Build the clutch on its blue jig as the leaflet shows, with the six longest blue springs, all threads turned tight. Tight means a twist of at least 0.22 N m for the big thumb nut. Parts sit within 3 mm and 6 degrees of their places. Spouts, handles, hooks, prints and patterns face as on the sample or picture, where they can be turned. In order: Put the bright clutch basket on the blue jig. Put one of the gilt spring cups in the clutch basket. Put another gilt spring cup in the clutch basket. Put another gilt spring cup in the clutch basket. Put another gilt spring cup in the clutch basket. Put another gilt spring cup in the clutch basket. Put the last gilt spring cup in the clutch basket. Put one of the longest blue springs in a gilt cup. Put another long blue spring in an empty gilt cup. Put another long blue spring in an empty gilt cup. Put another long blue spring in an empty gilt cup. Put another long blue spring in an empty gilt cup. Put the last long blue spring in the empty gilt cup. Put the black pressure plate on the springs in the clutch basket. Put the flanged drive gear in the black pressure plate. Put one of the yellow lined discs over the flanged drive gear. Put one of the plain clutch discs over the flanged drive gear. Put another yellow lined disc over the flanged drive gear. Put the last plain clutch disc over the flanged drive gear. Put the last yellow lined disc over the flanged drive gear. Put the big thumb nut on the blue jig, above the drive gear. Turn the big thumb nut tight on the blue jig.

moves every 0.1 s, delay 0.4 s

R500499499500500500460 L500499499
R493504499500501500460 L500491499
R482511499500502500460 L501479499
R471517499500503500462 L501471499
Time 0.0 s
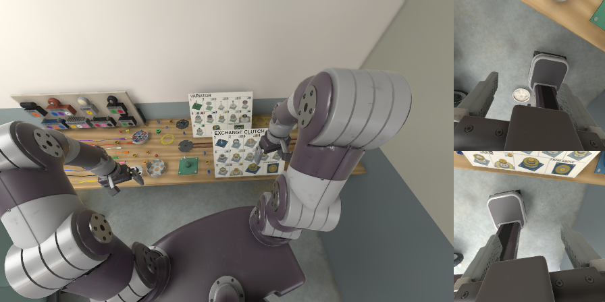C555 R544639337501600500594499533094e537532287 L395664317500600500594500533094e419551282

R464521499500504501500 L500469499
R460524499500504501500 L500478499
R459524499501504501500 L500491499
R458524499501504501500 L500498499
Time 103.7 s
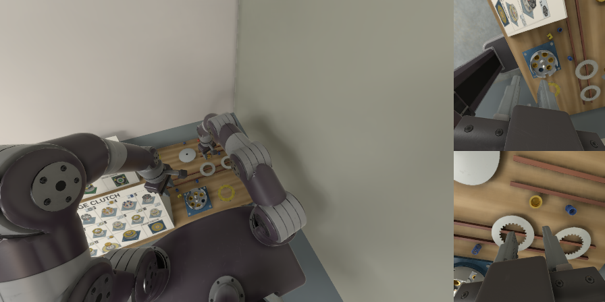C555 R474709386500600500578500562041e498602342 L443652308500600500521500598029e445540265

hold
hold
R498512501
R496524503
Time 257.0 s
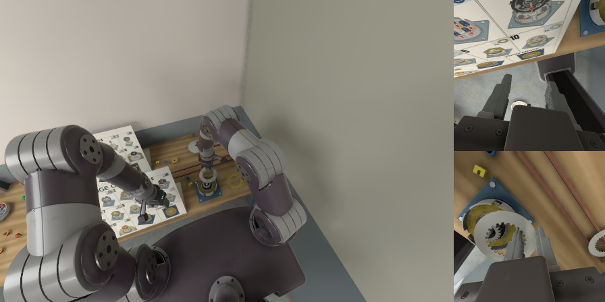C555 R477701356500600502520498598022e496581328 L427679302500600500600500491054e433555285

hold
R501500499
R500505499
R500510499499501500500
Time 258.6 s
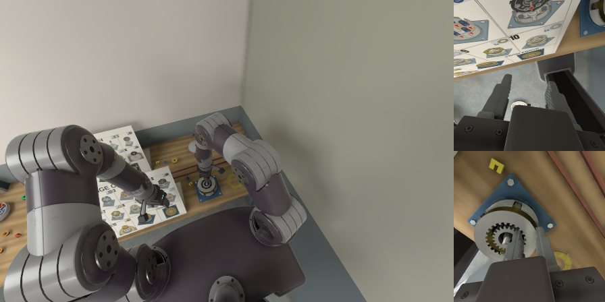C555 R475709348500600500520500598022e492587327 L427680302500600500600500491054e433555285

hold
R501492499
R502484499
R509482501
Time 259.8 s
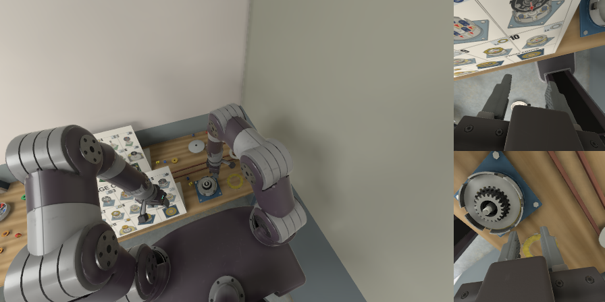C555 R490704352500600500515500599034e501580329 L427680302500600500600500491054e433555285

R529509508500497499500
R517505505
R506501501
hold
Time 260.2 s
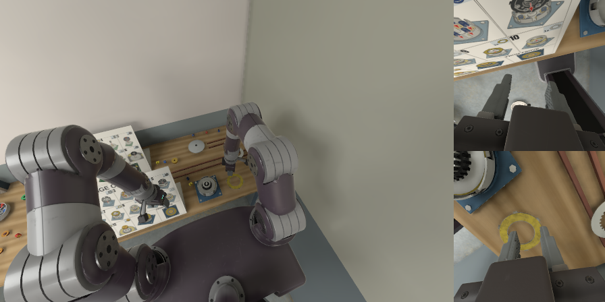C555 R510710358499600499508501600034e516585337 L427680302500600500600500491054e433555285

hold
R500510499
R501521500
R501525500
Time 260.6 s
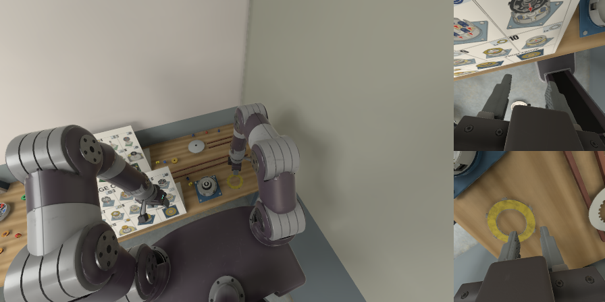C555 R514711359500600499507501600034e519586338 L427680302500600500600500491054e433555285

R500523500501501500500
R500517499
R500512499
R500509499
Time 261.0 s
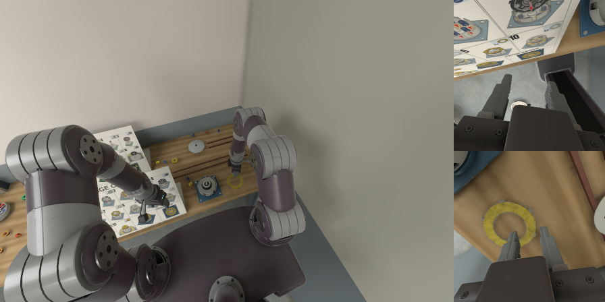C555 R514719359500600499507501600034e519593341 L427680302500600500600500491054e433555285

R501508499
hold
R500501500
hold
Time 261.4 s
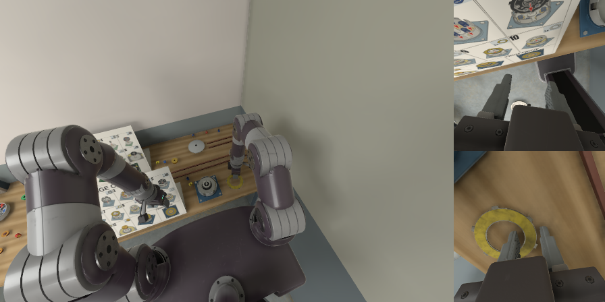C555 R514725359500600500508500600034e519599341 L427680302500600500600500491054e433555285

R500500499500500500476
hold
hold
hold
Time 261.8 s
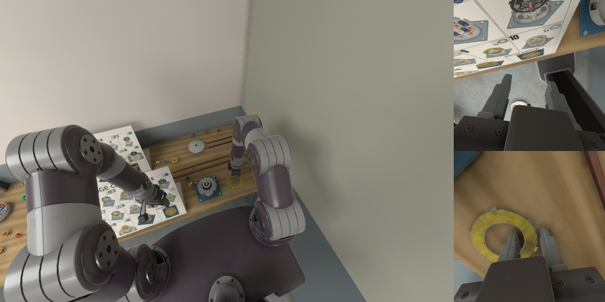C555 R514727360500600500508500600034e519601342 L427680302500600500600500491054e433555285

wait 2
R500492499
R500483499
R498475498500503500500
R495470496500506500500
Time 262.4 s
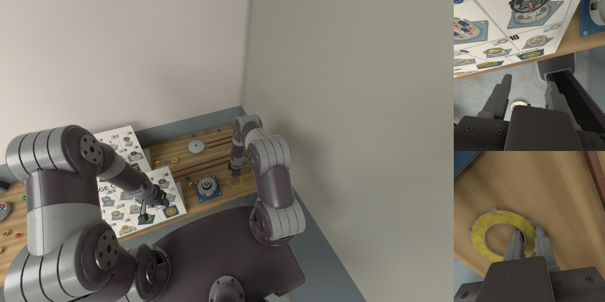C555 R514727359500600500508500600021e519601342 L427680302500600500600500491054e433555285

R486469493500511500500
R477472489500515500500
R471476487500516500500
R467480486499517500500
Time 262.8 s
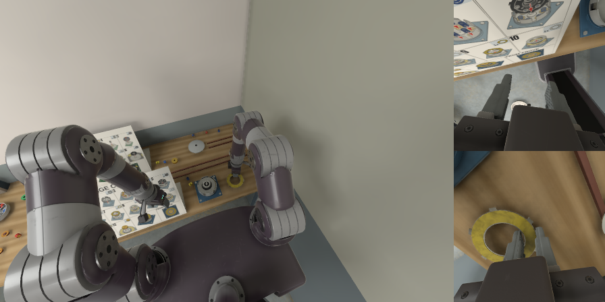C555 R514719359500600501511499599021e518591339 L427680302500600500600500491054e433555285

R466483485499517500500
R465485485499517501500
R464487485499517501500
R465491485500516500500
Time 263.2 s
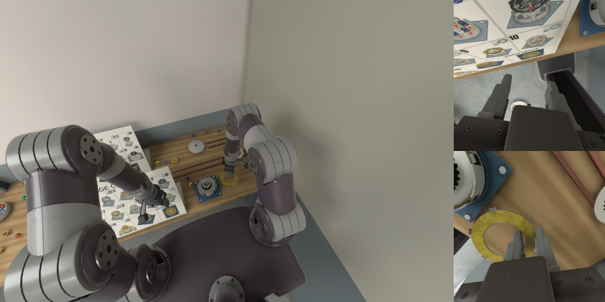C555 R505708356501600501530499596021e512583335 L427680302500600500600500491054e433555285

R470500487500514500500
R478508491499511501500
R488507495499507501500
hold
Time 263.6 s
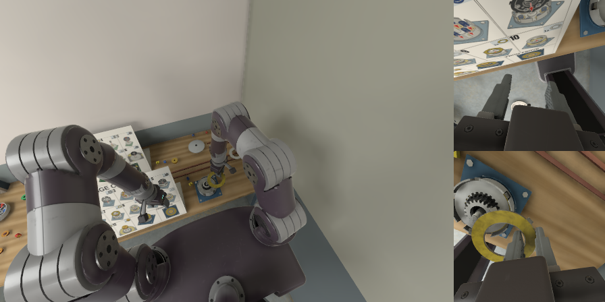C555 R488701349501600500556499583021e500578326 L427680302500600500600500491054e433555285

hold
hold
hold
R500500499
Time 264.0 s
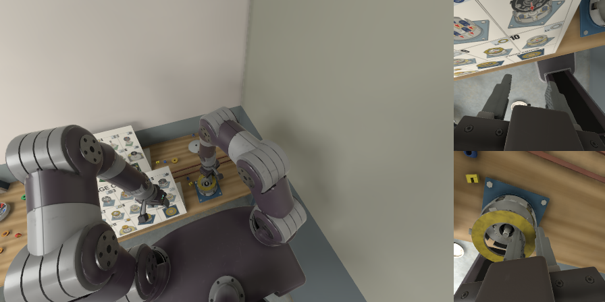C555 R480703346501600500567499575021e496580325 L427680302500600500600500491054e433555285

R500503499
R501508499
R501512499
R500512500
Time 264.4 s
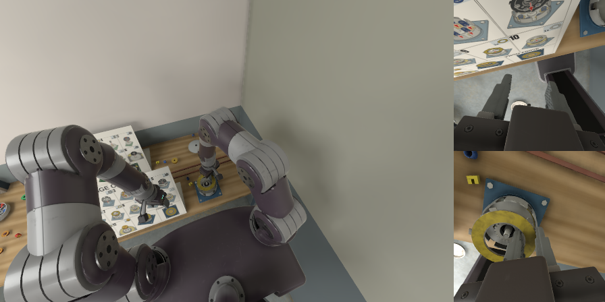C555 R480703346501600500567500574021e496580325 L427680302500600500600500491054e433555285

R500508500
R501503499
hold
hold
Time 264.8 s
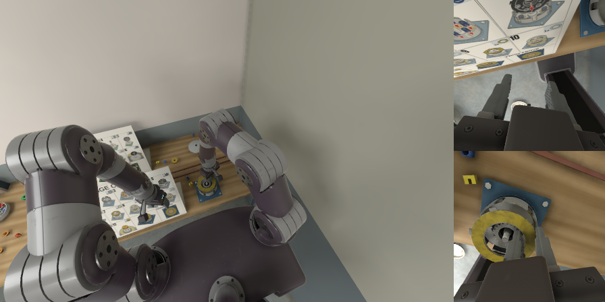C555 R480708346501600499567500574021e495585326 L427680302500600500600500491054e433555285

hold
R500499500501500500500
R501500500501500500510
R501500499501500500509
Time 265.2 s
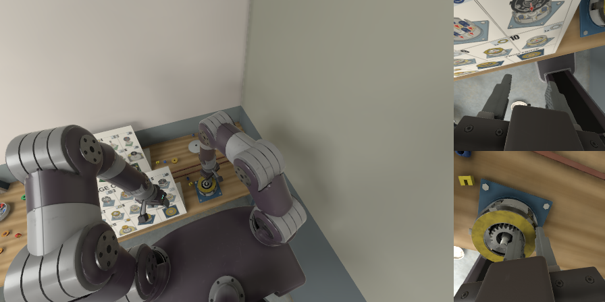C555 R480709346501600500567500574021e495586327 L427680302500600500600500491054e433555285

hold
hold
hold
hold
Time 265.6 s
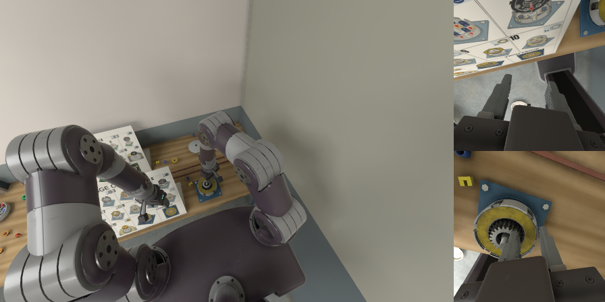C555 R480710346501600501567499574031e494586326 L427680302500600500600500491054e433555285

hold
hold
R501499500
hold
R501499499
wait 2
R501491499
R502483501500501501500
R506480508499505501500
R510482517499509500503
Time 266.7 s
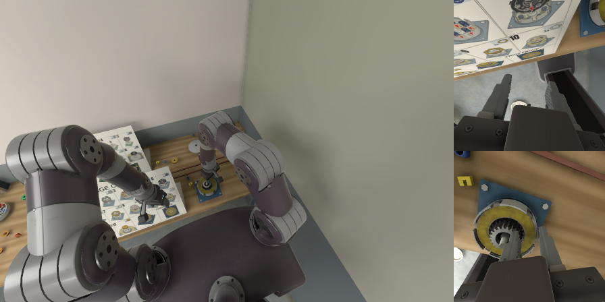C555 R480710346501600501567499574030e494585326 L427680302500600500600500491054e433555285

R516491529500513500500
R520499537500516500500
R521504540500517500500
R521507540500518500500
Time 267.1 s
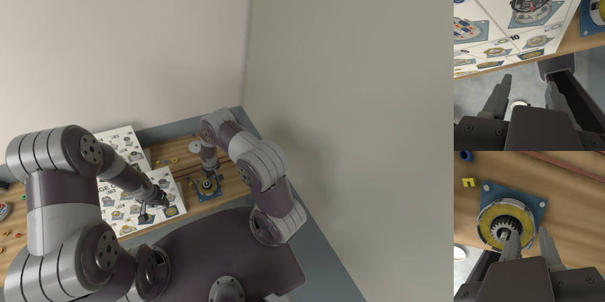C555 R481704348500600501569499572030e497581326 L427680302500600500600500491054e433555285

R522508540500518500500
R522508540501517500500
R521508540501517500500
R521508540501517500500
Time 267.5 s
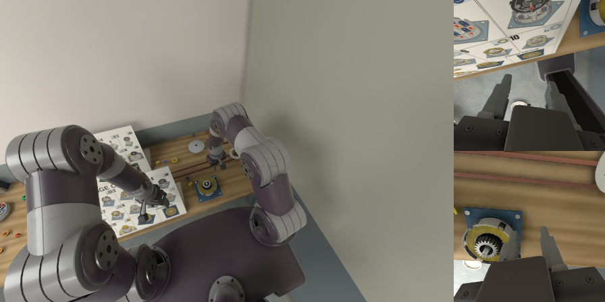C555 R489703363500600500584500555033e504582333 L427680302500600500600500491054e433555285

R521508540501517500500
R520508540501517500500
R518507536501515500500
R515505529501513499500
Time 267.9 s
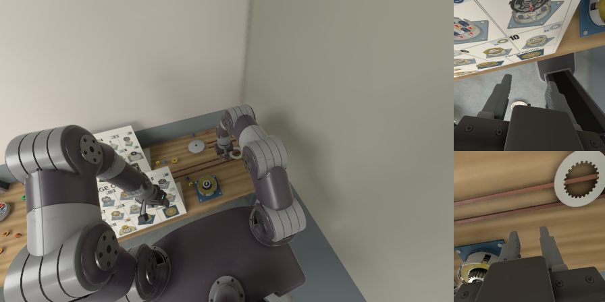C555 R498707380500600499595501531033e512591342 L427680302500600500600500491054e433555285

R509503516501508499500
hold
R500499499501500500500
hold
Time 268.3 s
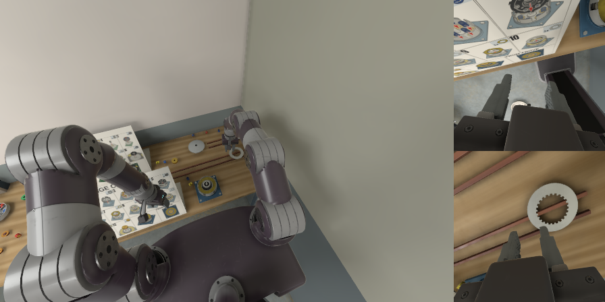C555 R507710397499600499600501506033e518603348 L427680302500600500600500491054e433555284

R500501499
R499512498
R498523496
R498525496
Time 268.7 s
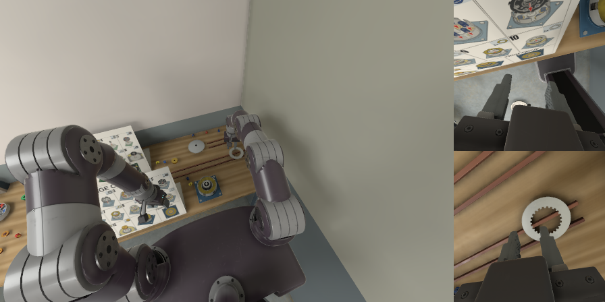C555 R509711401500600500600500499033e520607350 L427680302500600500600500491054e433555284

R498520497501500500500
R499515497
R500511498
R500506499
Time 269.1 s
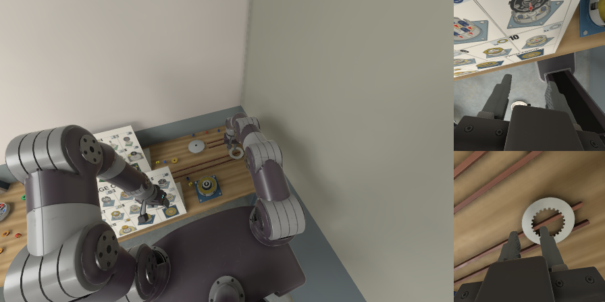C555 R509717401500600500600500499033e519612350 L427680302500600500600500491054e433555285

hold
hold
R500499499500500500477
hold
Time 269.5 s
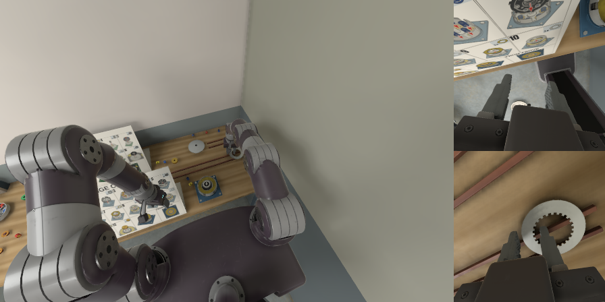C555 R509724400500600500600500499033e519619349 L427680302500600500600500491054e433555284

hold
hold
hold
hold
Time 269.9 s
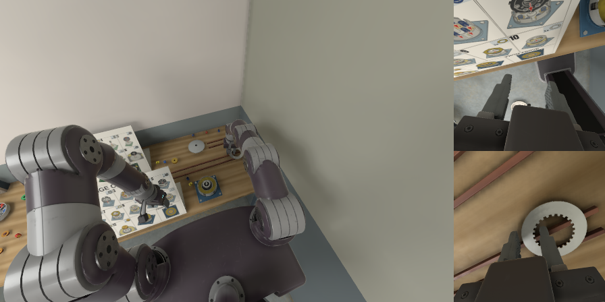C555 R508725400500600500600500499023e519620349 L427680302500600500600500491054e433555285

hold
hold
hold
R499499499
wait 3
R500491498
R500481497
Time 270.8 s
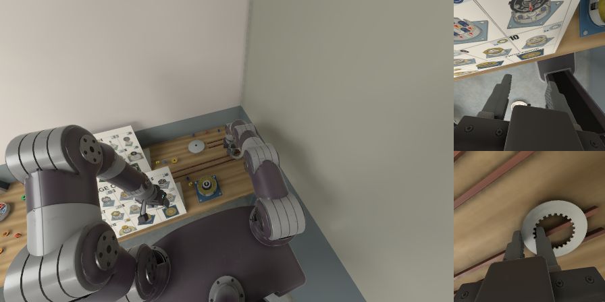C555 R508725400500600500600500499023e519620349 L427680302500600500600500491054e433555284

R497473494500499500500
R492470487
R484472475500499499500
R476478463
R472483458499498500500
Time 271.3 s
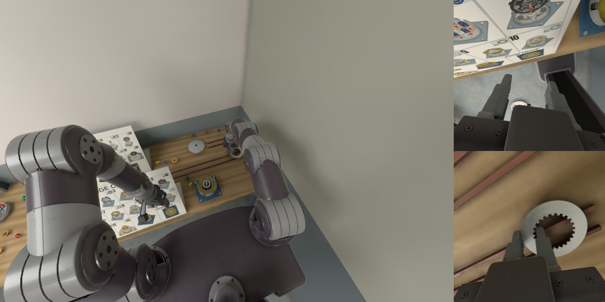C555 R508721400500600501600500499023e519615349 L427680302500600500600500491054e433555284

R471487456
R471489456499498500500
R471490457499498500500
R470490456499498500500
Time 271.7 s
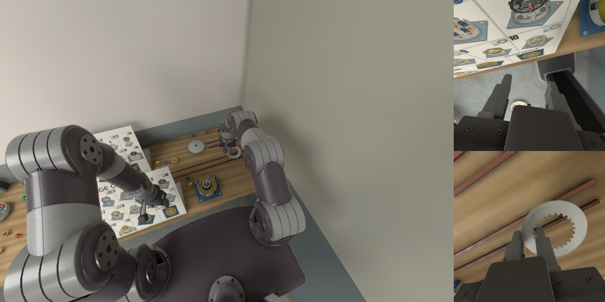C555 R500709388500600502600500501023e512595343 L427680302500600500600500491054e433555284

R470490456
R470490456499498500500
R471491456499498500500
R470493456500498501500
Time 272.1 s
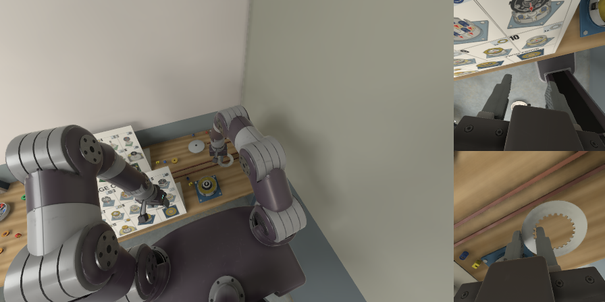C555 R488705372500600501600500504023e505588337 L427680302500600500600500491054e433555285

R472496457499498501500
R477504465
R483512475499499500500
R491510486
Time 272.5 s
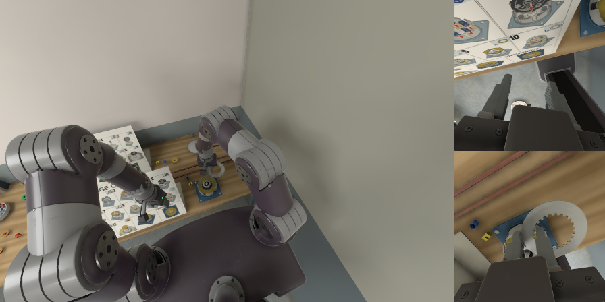C555 R474700351501600501600499507023e493580323 L427680302500600500600500491054e433555285

hold
hold
hold
hold
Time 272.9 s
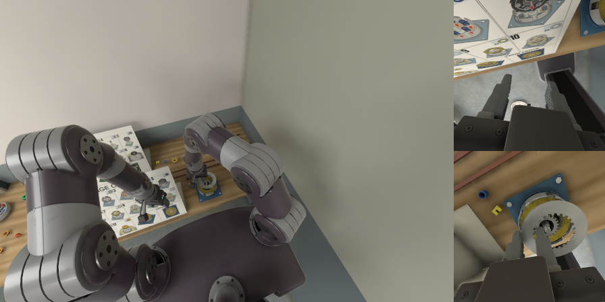C555 R465702339500600501600500509023e487581318 L427680302500600500600500491054e433555285

hold
R501506500
R501512501
R501512501
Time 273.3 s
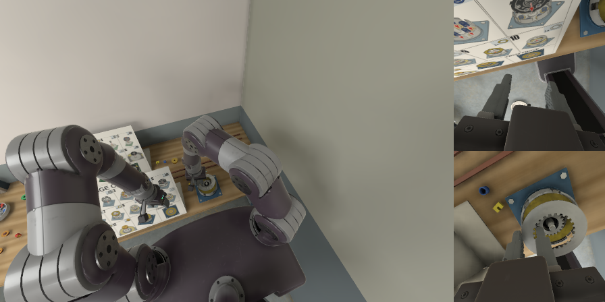C555 R464703338500600500600500509023e486582318 L427680302500600500600500491054e433555285

R501510500
R501506499
R501501499501500501500
hold
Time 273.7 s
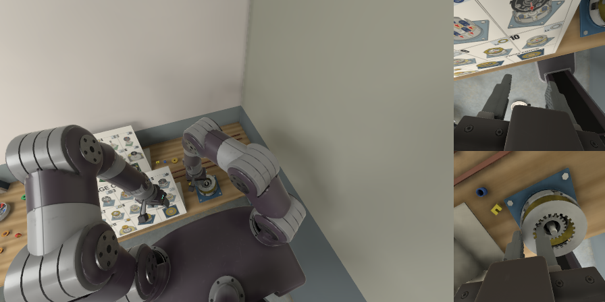C555 R464708338500600500600500509023e485585319 L427680302500600500600500491054e433555285

hold
hold
hold
R501499500
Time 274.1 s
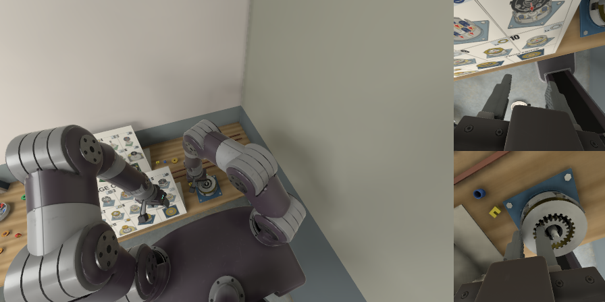C555 R464709338499600501600501509023e485587319 L427680302500600500600500491054e433555285

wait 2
R501500499500501500500
R501500499500501500510
R501500499500500500509
hold
R501499500
hold
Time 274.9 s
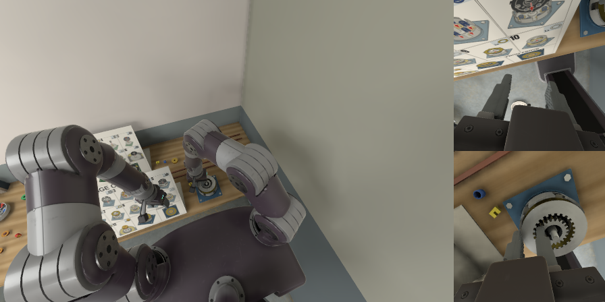C555 R464710338499600501600501508023e485587319 L427680302500600500600500491054e433555285

hold
R501499499
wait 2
R501490499 L486499494500498500479
R501480499 L470499488500497500500
R501470498 L459499483500496500500
R501461498499500499500 L452499481500495500500
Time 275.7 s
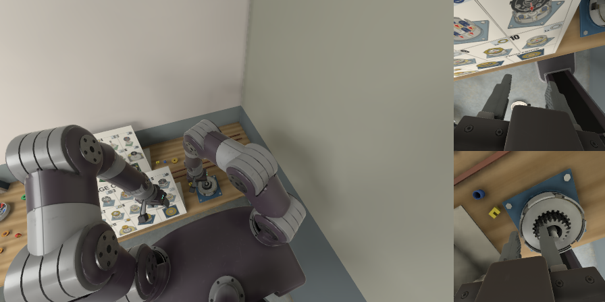C555 R464710338499600501600501508032e485587319 L427680302500600500600500491054e433555285

R501453499 L450499480499495501500
R501447499 L450499480499495501500
R502445499 L450499481500495501500
R502445499 L451499481500495501500
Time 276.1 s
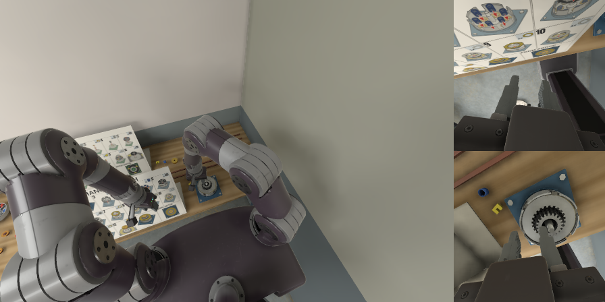C555 R465699338499600501600501508032e488576316 L413680297501600500600499496033e421555280

R502445498 L457499482499495501500
R502447498 L465499486499496501500
R502451499 L480498492
R502461500 L494498497
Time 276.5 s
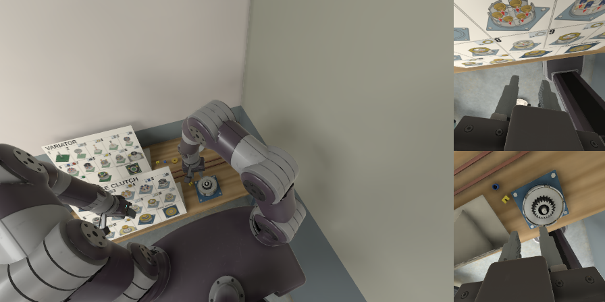C555 R464676338500600501600500508032e496559310 L391680289501600500600498504033e408557272

R502477500
hold
R501499499
hold
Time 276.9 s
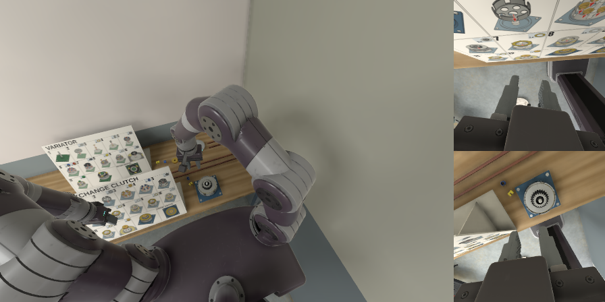C555 R465654339500600501600500508032e504548303 L379679285501600500600499508033e403558270

hold
L502499499 B501505500
B503513500
B506521500
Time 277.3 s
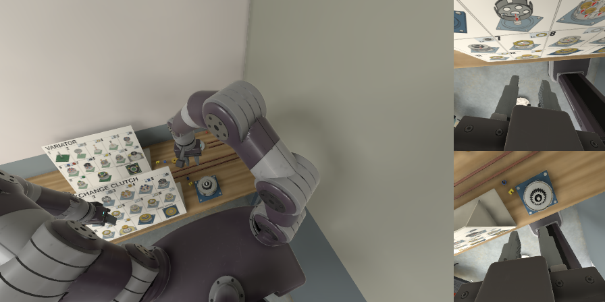C555 R464651338500600500600500508032e504548302 L378679284501600500600499508033e402558270

L497501499500500500500 B508529500
B510538499
B512546499
B513551499
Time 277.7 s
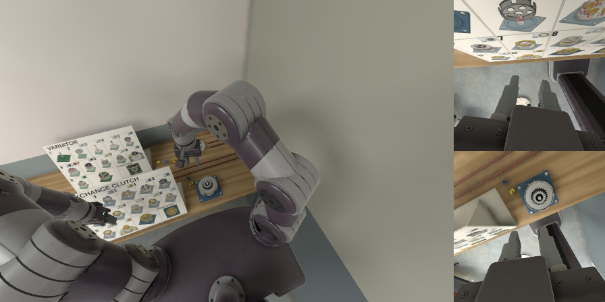C555 R464651338500600500600500508032e502548302 L377679284500600500600500508033e401558269

B514555500
B515559500
B516562499
B517564499
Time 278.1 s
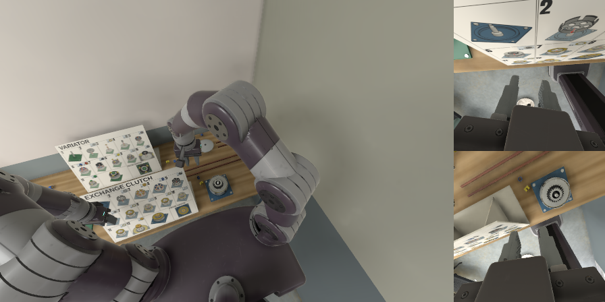C555 R464651338500600500600500508032e501548302 L378679284500600500600500508033e399558269

B517564499
B517563499
B515559499
B515557500
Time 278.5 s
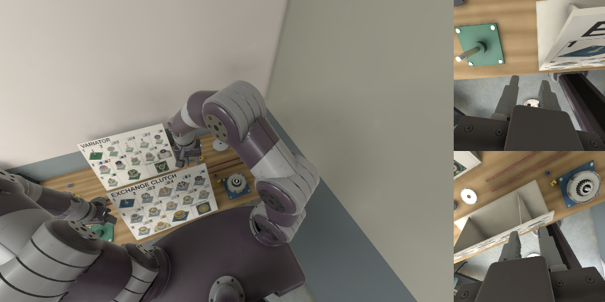C555 R464651338500600500600500508032e504548302 L378679284500600500600500508033e402558270

B513551500
B512546499
B510540499
R502499500 B508532500
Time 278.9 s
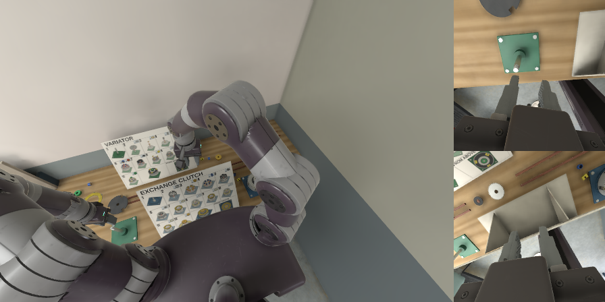C555 R465651338501600500600499508032e502548302 L379680284500600500600500508033e401558269

B506524500
B504515500
hold
hold
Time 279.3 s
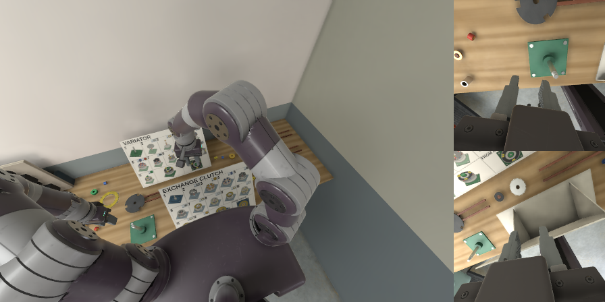C555 R465651338501600500600499508032e504548302 L379680284501600500600500508033e403558270

hold
hold
hold
hold
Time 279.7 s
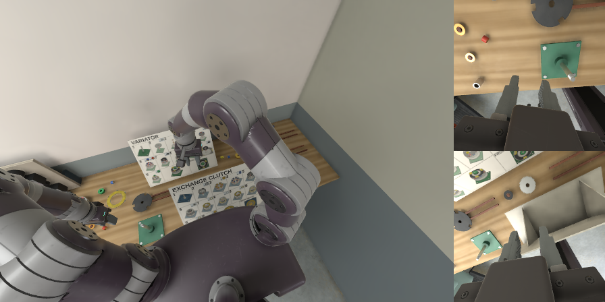C555 R466651339501600500600499508032e507548302 L380680284501600500600499508033e405558270

hold
hold
hold
hold
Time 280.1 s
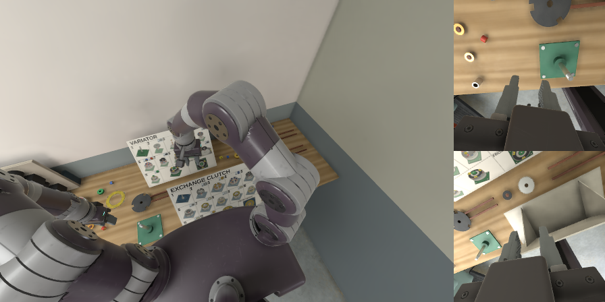C555 R464651338500600500600500508032e504548302 L378679284500600500600500508033e402558270

L496507510500499500500
L489516521500497500500
L485521529500496500500
L483524534501496501500
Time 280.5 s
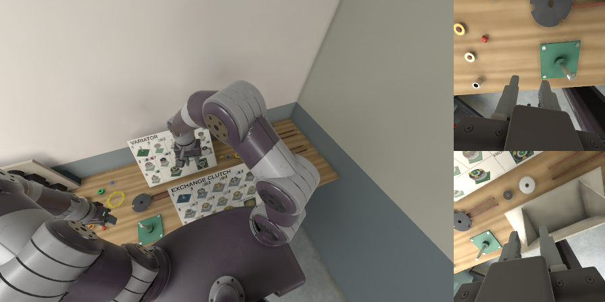C555 R465651338500600500600500508032e505548302 L378679284500600500600500508033e403558270

L482525536501496501500
L482525536501496501500
L482525536501496501500
L482525535501496501500
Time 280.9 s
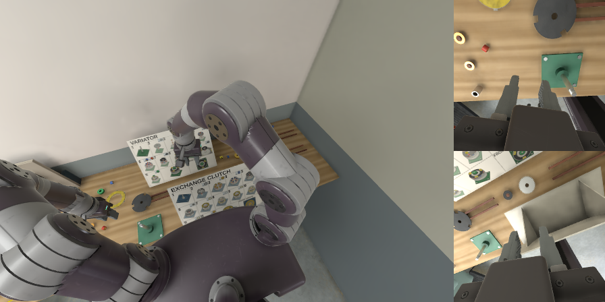C555 R464651339500600500600500508032e504548302 L374686292501600499599499512033e399565276

L482526536501496501500
L482526536501495501500
L485522532501496501500
L488517525501497501500
